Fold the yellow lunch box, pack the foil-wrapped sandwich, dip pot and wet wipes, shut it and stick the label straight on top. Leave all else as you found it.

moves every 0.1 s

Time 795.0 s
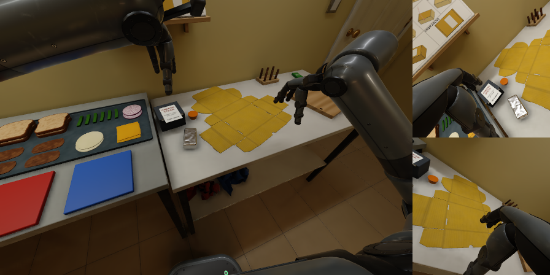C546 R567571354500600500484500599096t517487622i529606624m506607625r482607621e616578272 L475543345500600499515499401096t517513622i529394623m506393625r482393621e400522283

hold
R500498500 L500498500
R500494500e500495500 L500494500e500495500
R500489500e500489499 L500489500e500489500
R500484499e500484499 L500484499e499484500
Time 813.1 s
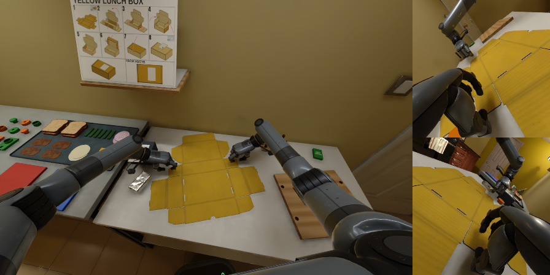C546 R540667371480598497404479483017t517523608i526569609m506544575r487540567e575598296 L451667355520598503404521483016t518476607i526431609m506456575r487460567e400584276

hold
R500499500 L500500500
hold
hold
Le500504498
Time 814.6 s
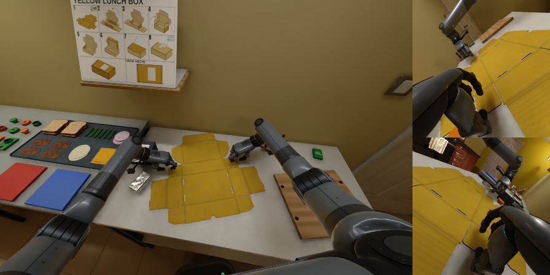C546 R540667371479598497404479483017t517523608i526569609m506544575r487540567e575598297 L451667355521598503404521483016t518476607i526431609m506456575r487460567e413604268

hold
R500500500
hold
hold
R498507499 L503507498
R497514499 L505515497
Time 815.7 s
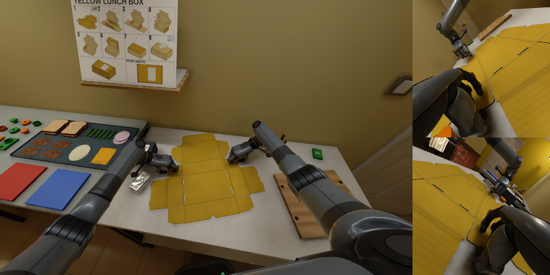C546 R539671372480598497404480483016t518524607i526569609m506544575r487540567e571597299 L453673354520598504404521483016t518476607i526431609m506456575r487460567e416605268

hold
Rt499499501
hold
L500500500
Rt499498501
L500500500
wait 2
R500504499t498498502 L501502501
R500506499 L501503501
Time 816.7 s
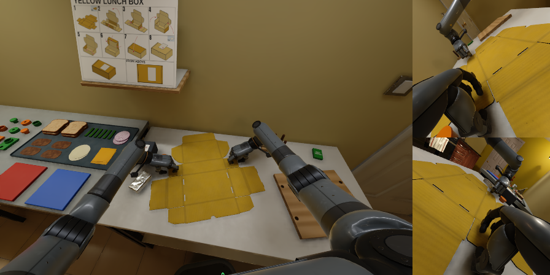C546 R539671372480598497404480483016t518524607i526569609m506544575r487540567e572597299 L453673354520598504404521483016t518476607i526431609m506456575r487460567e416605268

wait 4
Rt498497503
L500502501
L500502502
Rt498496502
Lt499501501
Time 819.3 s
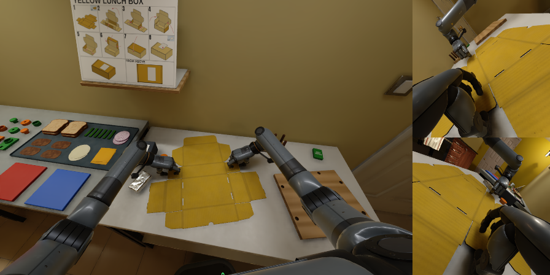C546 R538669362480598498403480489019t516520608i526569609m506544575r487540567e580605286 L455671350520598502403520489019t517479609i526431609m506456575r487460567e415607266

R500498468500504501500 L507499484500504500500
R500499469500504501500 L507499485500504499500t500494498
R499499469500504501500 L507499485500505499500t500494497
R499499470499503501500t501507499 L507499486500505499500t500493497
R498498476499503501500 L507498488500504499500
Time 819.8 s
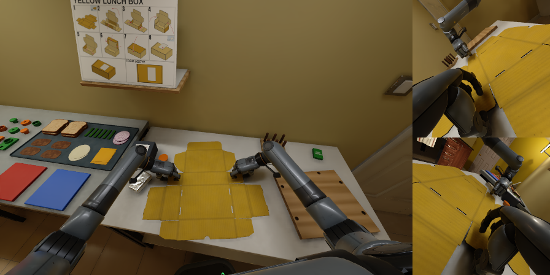C546 R541669346480598499402480496019t517521608i526569609m506544575r487540567e589610267 L457671342520598501402520496018t517478608i526431609m506456575r487460567e413609260

R496496483500503501500 L507495491500503499500t501493497
R492488492 L509488495t501492497
R489481497 L512482499
R490486498 L511486500500501499500
Lt501492498
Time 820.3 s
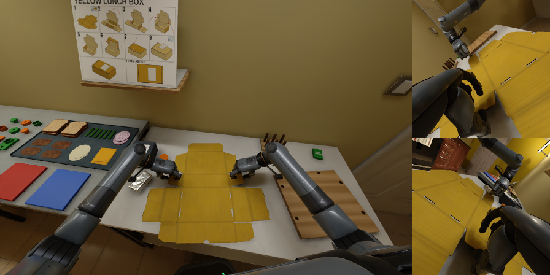C546 R539663344480598501402480499019t516521608i526569609m506544575r487540567e592611261 L459665341520598501402520498016t517476606i526431609m506456575r487460567e411609258

R495501499499500501500t501508498 L506501500499501499500
Lt502494499
hold
Lt502494500
hold
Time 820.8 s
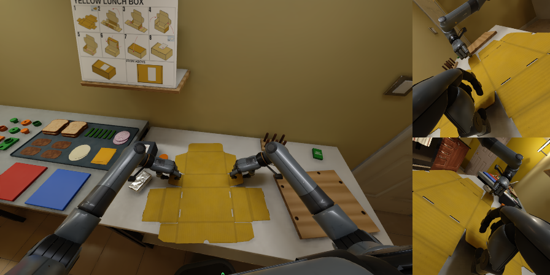C546 R539663344480598501402480499018t517522607i526569609m506544575r487540567e592611261 L459664341520598500402520498015t517475606i526431609m506456575r487460567e411609258

R494501499 L507501500t502495501
R488494499 L513494500t502496501
R481487499 L520488500
R476487499 L525488499t501495501
R473491499 L528491500t501496501
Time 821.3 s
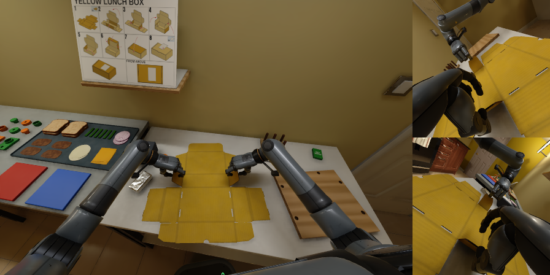C546 R532656344480598501402480499014t517526605i526569609m506544575r487540567e592611263 L465658341520598501402520499014t518474606i526431609m506456575r487460567e412609259

R472495499 L530496500
R472499499499501502500 L529501500500498499500t501499503
R473504500500510506500t501499502 L528507501500490495500t500502504
R476508502501519510500t501496502 L525511502501482490500t499505505
R478510502503523514500t500496502 L521512503503477485500t499507504
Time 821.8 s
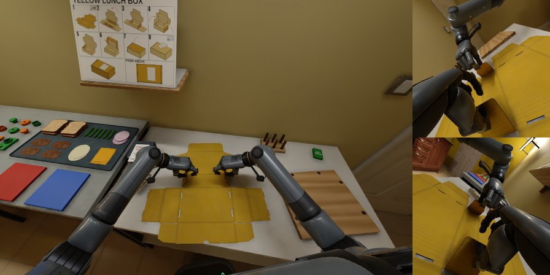C546 R518657344470595505406470517013t518527606i526569609m506544575r487540567e586615258 L480659341529595506406530481013t518473609i526431609m506456575r487460567e417613255

R481512502505523516500t500496502 L519512503505476483500
R484518501505521516500t500497502 L516518502506479484500t499504500
R488522501505518513500t500497501 L513522502507483487500
R492521501504513509500 L508521502505487491500t499502499
R496515500503507505500t499498500 L505516501503493495500
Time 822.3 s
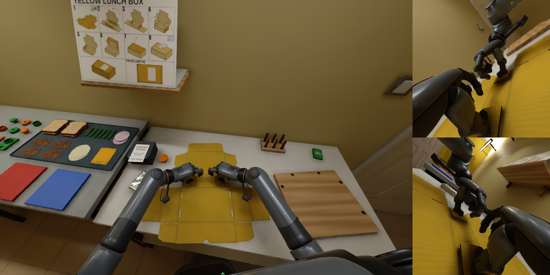C546 R510666346453585525426447541017t518523608i526569609m506544575r487540567e575621242 L487667344546585527427553458017t517478609i526431609m506456575r487460567e427621240

R498509500502503502500 L502510500501497498500
Lt501500500
R498507502499499500500t501499501 L502509501499501500500t502501500
R500503502498497498500 L501505501498503501500t503501500
R504487501497492495500t502499501 L496488501497508504500
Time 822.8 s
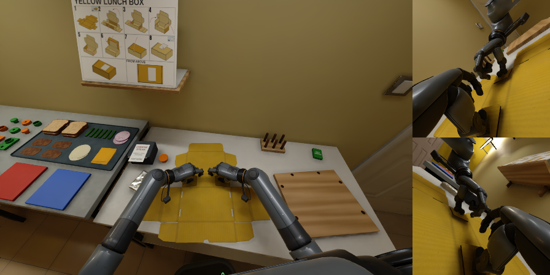C546 R510666346456586524423450540016t517523608i526569609m506544575r487540567e574621242 L487667344544587525424550458016t517476608i526431609m506456575r487460567e428621240

R510467500496487492500 L490469499496513507500
R514456495496480492500t501499500 L487457494496519508500t501501500
R516459487497476493500t500500499 L484460487497523508500
R520475479498479492500t499501499 L479474479498521508500t499499500
R526490471498484491500 L474490471498516509500
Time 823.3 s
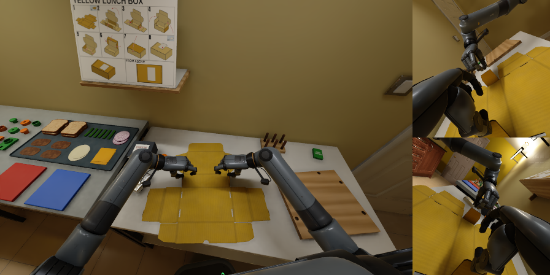C546 R520648338465594505407465512017t518523608i526569609m506544575r487540567e589615252 L478650335534594506407535485017t518477608i526431609m506456575r487460567e414614248

R533500462498488491500 L468501461498512509500e478494480
R537505455499491491500 L464505454498509509500e477495470
R534508453499493492500 L467508452499507508500e478494464
R528511453499494494500 L473511453499506506500e482493462
R523517453499497496500 L478518453499503504500
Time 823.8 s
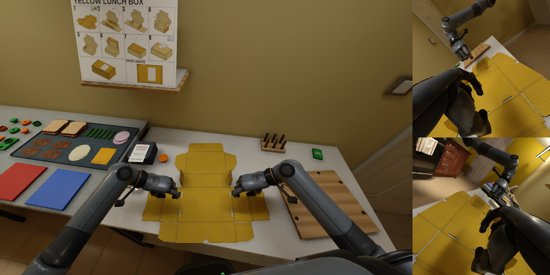C546 R538653314479598500402479499016t517523607i526569609m506544575r487540567e601607236 L461655311522598501402522498016t517476608i526431609m506456575r487460567e403611232

R519522453 L482524453499501502500
R514527452e498488455 L487528451
R510529455 L491529454
R505519472 L495519472
R501506491 L499506491
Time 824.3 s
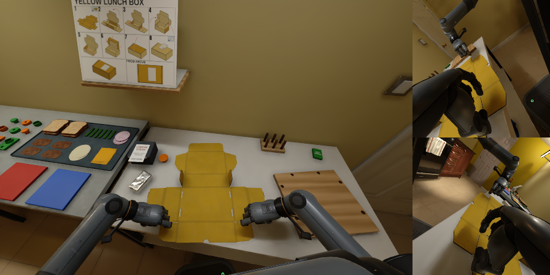C546 R544665294479598500402479499016t517523607i526569609m506544575r487540567e601600216 L455667291521598501402521498016t517476608i526431609m506456575r487460567e401608211

L500501501
hold
hold
hold
R500500499 L500499499
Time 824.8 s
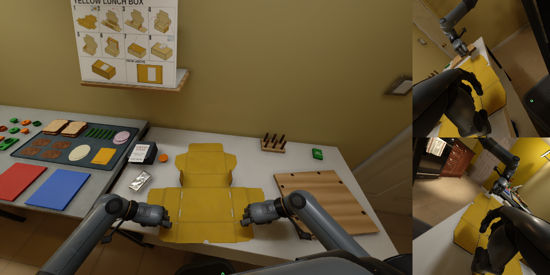C546 R544665294479598500402479499016t517523607i526569609m506544575r487540567e601600215 L455667291521598500402521498016t517476608i526431609m506456575r487460567e400607210

R500500498 L500499499
hold
hold
R499510498 L499509500
R499519497 L498517500500501500500
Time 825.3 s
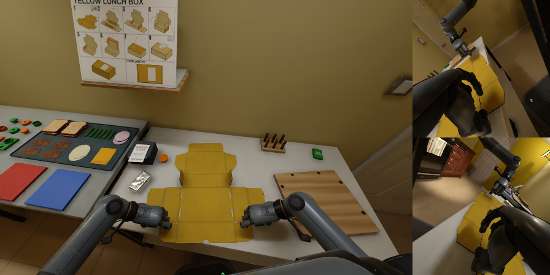C546 R543668292479598500402479499016t517523607i526569609m506544575r487540567e600600214 L455669290521598500402521499016t517476608i526431609m506456575r487460567e401607210

R499517498 L499517501
R498511499 L501511501
R498506500 L502506500
R497502500 L503503499
R494500500 L507502499
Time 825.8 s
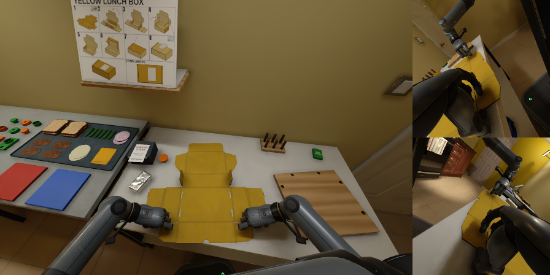C546 R542672292479598500402479499016t517523607i526569609m506544575r487540567e599602215 L456673291520598500402520499016t517476607i526431609m506456575r487460567e402609212

R492500500 L509502499
R494500500
R495500500 L506502499t500499500
hold
Rt500503499 Lt500498500
Lt500497499
R496498499t500504499 L504499497
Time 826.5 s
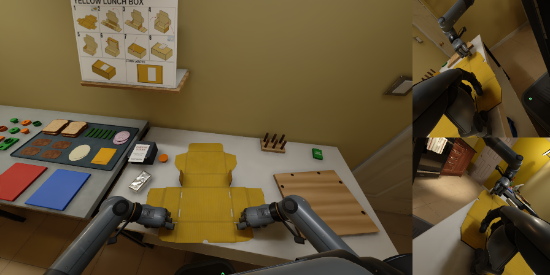C546 R541672292480598500402480499019t517521608i526569609m506544575r487540567e599602215 L457673291519598501402519499018t517479608i526431609m506456575r487460567e402609212

R496494497500499501500 L504497494500499498500t500496499
R495494490500498501500t500505498 L503496485500498499500
R494496483500497501500t500506498 L502496475500497499500t501495498
R493496482500497501500t501507497 L501496472500497499500t501494498e502491472
R493494485500497501500 L502494476500498499500e503492476
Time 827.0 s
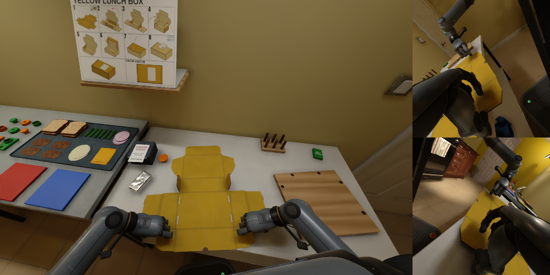C546 R540670287480598500402480496019t517521608i526569609m506544575r487540567e600599211 L456671282520598501402520495019t517479609i526431609m506456575r487460567e402605202

R491487491t501508497 L507487486t501493498
R489482497 L511481496t501493497
R490486499t501508497 L510486499499500499500t501492497
Rt501509498 Lt501491497
R496501499t501508498
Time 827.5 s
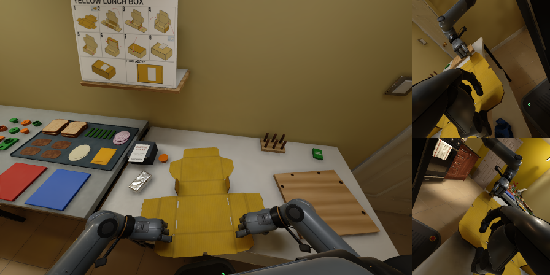C546 R538663284480598500402480494017t517523606i526569609m506544575r487540567e601597209 L458665279520598502402520494018t516478607i526431609m506456575r487460567e401603198

Rt501507499 Lt502492498
Rt501507500 Lt502492498
Lt502492498
Rt501506501
Lt502492499
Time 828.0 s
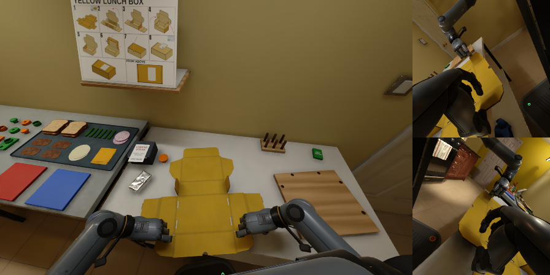C546 R538663285480598500402480494015t517524606i526569609m506544575r487540567e601597209 L458665279520598502402520494016t517476606i526431609m506456575r487460567e401603198

Rt501505501
hold
Rt501505501 Lt502493500
hold
Lt502493501
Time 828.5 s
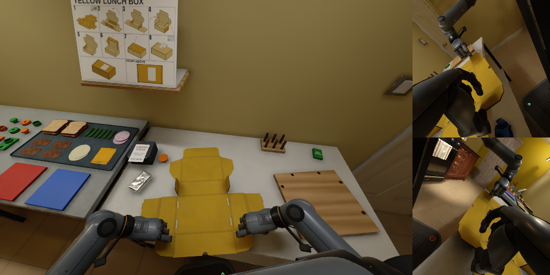C546 R538663285480598500402480494017t517523608i526569609m506544575r487540567e601597209 L457664279520598502402520494016t517476607i526431609m506456575r487460567e401603198

hold
Rt500508499
hold
hold
Rt501509499 Lt503491498
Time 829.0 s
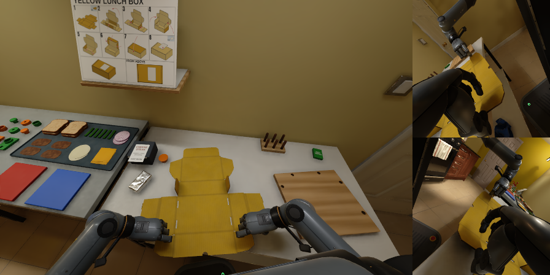C546 R538663284480598500402480494018t517522608i526569609m506544575r487540567e601597209 L458665279520598502402520494018t517478609i526431609m506456575r487460567e401603198

R496501499 L506501499t503490498
R490495499t501510498 L511494499
R483486499 L519486500t502490498
R476485498e495506501 L526485500
R473490498e492509503 L529489500
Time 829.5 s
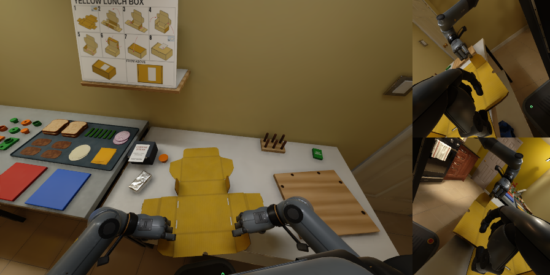C546 R533658284480598500402480494014t517526605i526569609m506544575r487540567e600598210 L463659280519598502402520494017t518477606i526431609m506456575r487460567e402604199

R472494498t501506500e492510504 L531495500t502491500
R473498499t501501501e491511504 L531500500500499498500t501496501
R473503500500505506500t500497503 L529505501501495493500t500502503
R473508500500511513500t500494504 L526509502502489487500t500505503
R476514499501514520500t499492504 L524513502503486481500t499506503
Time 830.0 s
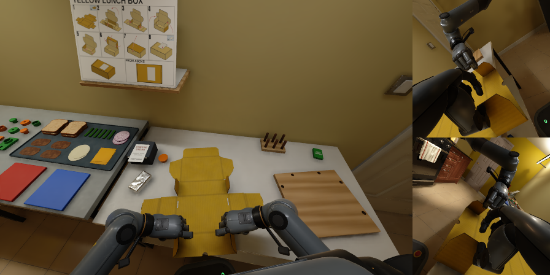C546 R517657283471596500404471502009t518530606i526569609m506544575r487540567e594602208 L478658280529595504405530487009t519470606i526431609m506456575r487460567e409608197

R479518499502514524500t499493503 L521517502505487476500t499506503e527503479
R485521500503512521500t499494503 L516520502505489479500t499506502
R490522501503508515500t499496501 L511522502504492486500
R494518501502504508500t500497500 L506518501503496493500t499503501
R497511500 L502511501501499497500t499502500
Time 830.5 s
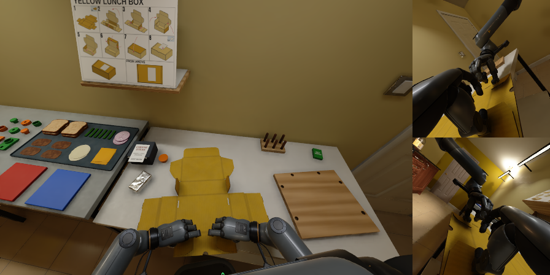C546 R509666284443581512421441516017t517523609i526569609m506544575r487540567e584605202 L487667282555581519423558474015t517475608i526431609m506456575r487460567e419610191

R498510499 L501512500
R498509501t501498500 L502511501t501504500
R500499502498497498500t502498500 L500501501498504502500t501506501
R503485502497493494500t502498500e511498505 L497488501497507506500
R510466504498491489500t502498500e519494508 L490468502497509510500t501506501
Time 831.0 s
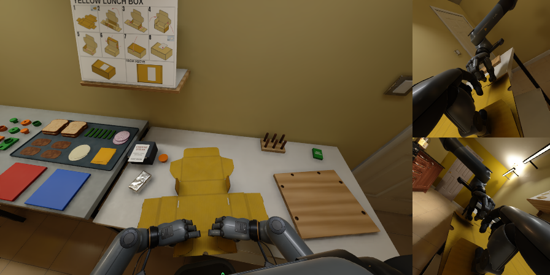C546 R509663284448585508416447513017t517522608i526569609m506544575r487540567e586604203 L486665281550585514418552477017t517478608i526431609m506456575r487460567e416610192

R516456504499491486500e525490511 L483455502497509514500
R515464505499494489500t500501500e519493511 L484464503498506511500t500499500
R511481507499498494500 L489481505499502506500t500497500
R508491508499500497500 L492491507499500503500
R507492508500500498500t499501500 L492492507499499502500t500498499
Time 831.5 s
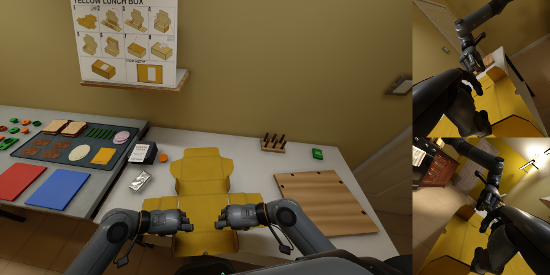C546 R517649287463593502407463507017t518523608i526569609m506544575r487540567e595601207 L478650283536593507409537482017t517478608i526431609m506456575r487460567e407607197

R506492507500500498500 L492492507500499502500
R507492507500501498500 L492491506500500502500
R507491509501501498500e479513496 L492492506499500502500
R507492509500500497500e439530485 L492492506499500503500
R515491514499500495500e438531497 L482490514499500504500
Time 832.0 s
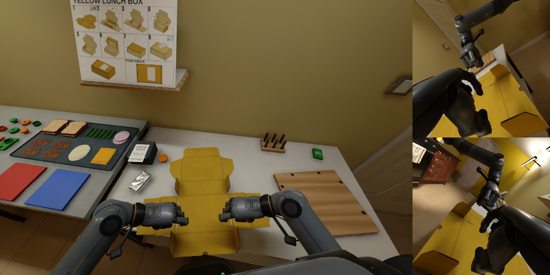C546 R521644291467594503406467507017t517523608i526569609m506544575r487540567e583607206 L473645287532595506407532481016t518476607i526431609m506456575r487460567e404607200

R528487527498500492500e477523524 L466487526499500507500
R529489530498500492500e505514532 L467488527499499507500
R517495518 L485494516499499504500
R505499504500500499500 L498499503
hold
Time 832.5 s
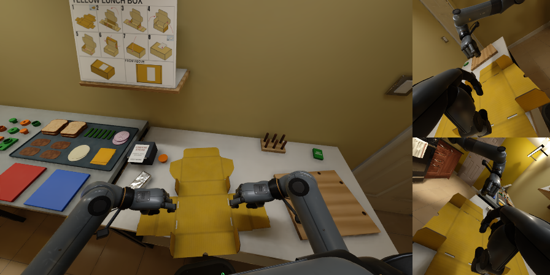C546 R531640300476597501403476508017t517523608i526569609m506544575r487540567e579614214 L462641295524597505405524480016t517476607i526431609m506456575r487460567e399606207

hold
L500500500
hold
R501502502
R500502501
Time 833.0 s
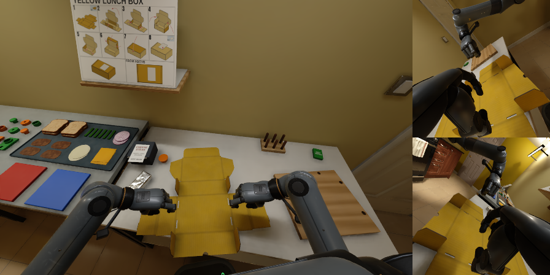C546 R531640301476597502403476508017t517523608i526569609m506544575r487540567e579614215 L462641295524597505405524480016t517476607i526431609m506456575r487460567e400606208

hold
hold
hold
hold
L500500500t500501502i500497503m500500501
